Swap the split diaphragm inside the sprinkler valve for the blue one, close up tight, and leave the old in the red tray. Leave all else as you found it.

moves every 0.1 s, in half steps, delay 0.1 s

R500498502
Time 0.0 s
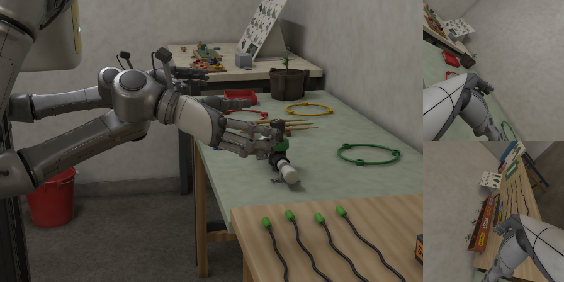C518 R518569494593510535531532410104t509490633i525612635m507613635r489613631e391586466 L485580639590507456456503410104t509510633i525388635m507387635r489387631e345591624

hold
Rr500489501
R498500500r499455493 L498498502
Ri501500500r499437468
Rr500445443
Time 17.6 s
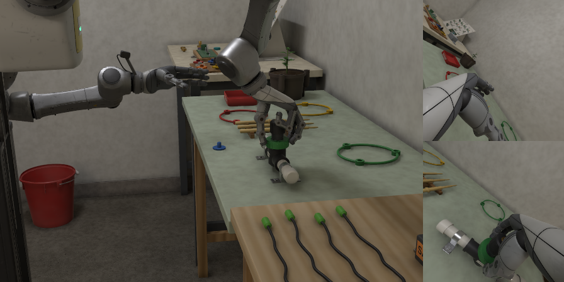C518 R537607585500600501600500498060t512512634i526589635m506589635r489546562e521499523 L485580639590507456456503410104t509510633i525388635m507387635r489387631e344590624

R496498500498612500500t500499500i499502500m501503500r500499506
R496500500498612500500i499498500m501499500r500499505
R498500500500612500500m500498499r500498504
R498500500500612500500t500501500i500498500m500497500r500499503
R498500498500610500500m500498500
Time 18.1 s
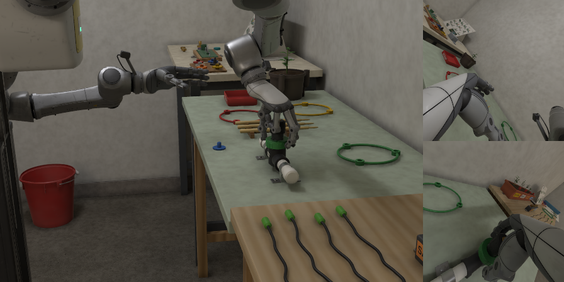C518 R537607585501600500558500418066t512510634i525592635m507593635r489544570e519511534 L485580640590507456456503410104t509510633i525388635m507387635r489387631e344590624

R498500498500610500500r500500501
R498498498500610500500
R498498498500610498500
R498500498500610498500
R498500498502608498500
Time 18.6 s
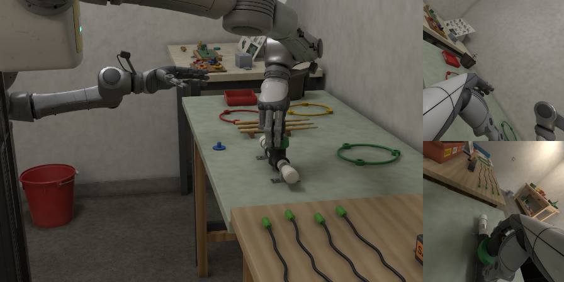C518 R537607585500600499458499409065t512510634i525591635m507591635r489544571e515525540 L485580640590507456456503410104t509510633i525388635m507387635r489387631e344590624

R498500498502608498500
R498500496502610500500
R498500496502612500500
R498500498502610498500
R498498498502610498500
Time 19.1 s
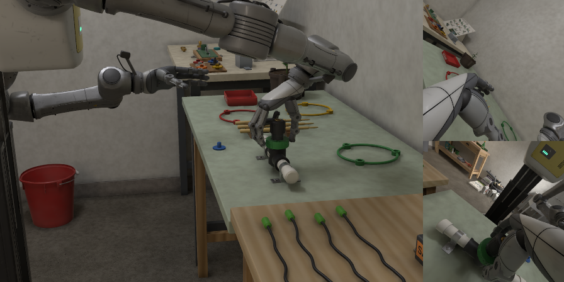C518 R537607585500600499400500490065t512510634i525591635m507591635r489544571e515535527 L485580640590507456456503410104t509510633i525388635m507387635r489387631e344590625

R498498498504610498500
R498498498504610498500
R498498498504610498500
R498498498504604496500
R496496500504566498500
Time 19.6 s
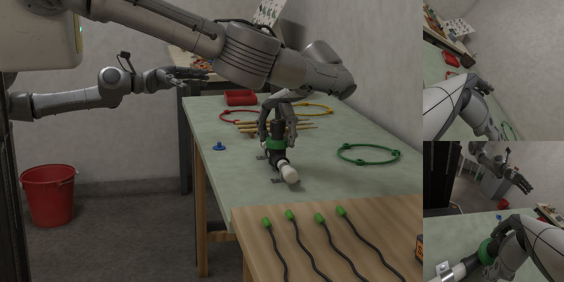C518 R537608585499600498441501581064t512510634i525591635m507591635r489544571e511542498 L485580639590507456456503410104t509510633i525388635m507387635r489387631e344590625

hold
R498498504502502498500
R498498502
hold
Rt500503500i500498500m500498500
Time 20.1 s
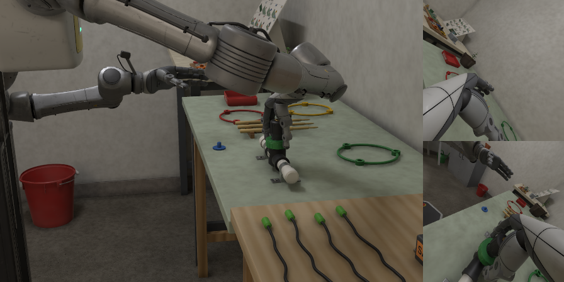C518 R537607585500600500467500594064t512510634i525591635m507591635r489544571e509542489 L485580639590507456456503410104t509510633i525388635m507387635r489387631e344590625

Rt501506500i500495500m500495500
R498500500t501509500i500491500m500491500
R498500500500498500500t502510501i500489500m500490500
Rt500499500i500489500m500489500
R498498500500498500500t500508500i500497500m500496499
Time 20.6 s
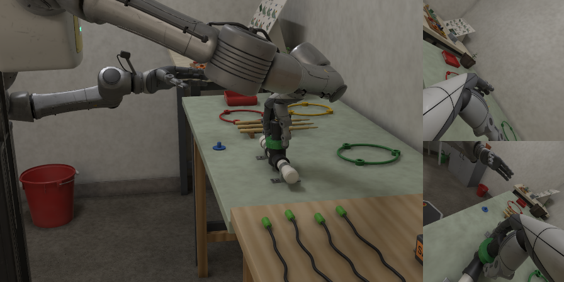C518 R537607585500600500466500594052t513516634i526583635m507584636r489544571e509542489 L485580639590507456456503410104t509510633i525388635m507387635r489387631e344590624

R498500500500490500500t502530493i499488497m499487495r500500497
R500500498498452500500t506550483i498479494m499479491
R498498498498412500500t507554479i497475493m499476491r500500497
R498498502498394500500t507554478i497471492m500472490r500500497
R498498502498390500500t506553478r500500497
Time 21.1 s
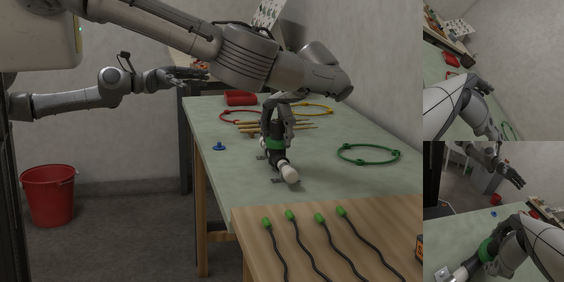C518 R537607585500600500429500570048t513518634i525583635m506582635r489544568e513541504 L485580639590507457456503410104t509510633i525388635m507387635r489387631e344590624

R498496502498388500500t506553478r500500497
R496498500498386500500t506553478r500500497
R496498500498388500500t506553478r500501497
R498496500498388500500t506553478r500501497
R498496500496388498500t507553478r500501497
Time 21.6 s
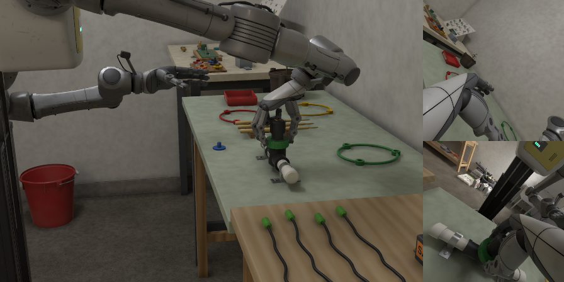C518 R537607585500600501401500484048t513518634i526582635m508582635r489544564e515534528 L485580639590507456456503410104t509510633i525388635m507387635r489387631e344590624

R498496500496388498500t507553478
R498496500498388498500t507553478r500501498
R498496500498388500500t507553478r499502499
R498496500498388500500t507553478
R500496500498388498500t507553478
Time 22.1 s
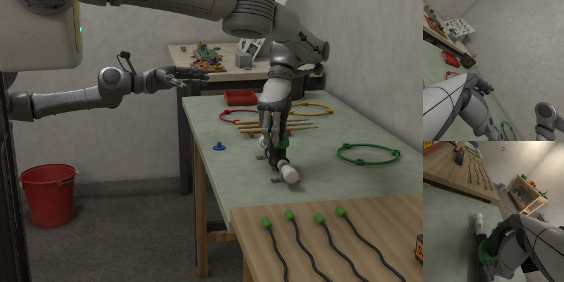C518 R537607585500600500464500407047t513518634i527582635m508582635r489546560e516524539 L485580640590507456456503410104t509510633i525388635m507387635r489387631e344590625

R500496500500388498500t507553478m498472489
R498496500500388500500t507553478
R500496500498388500500t507553478
R500496502498388500500t507553478
R498496502500388500500t507553478
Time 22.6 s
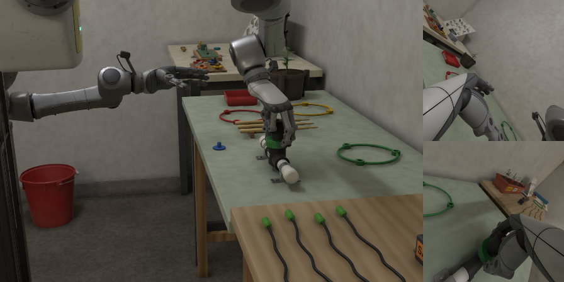C518 R537607585500600500570499429048t513519634i526582635m507582635r488547560e519506532 L485580640590507456456503410104t509510633i525388635m507387635r489387631e344590625

R498496500500390500500t507553478
R498496500500390500500t507553478
R498496500500390500500t507553478
R498496502500390500500t507553478
R498496500502398500500t507553478
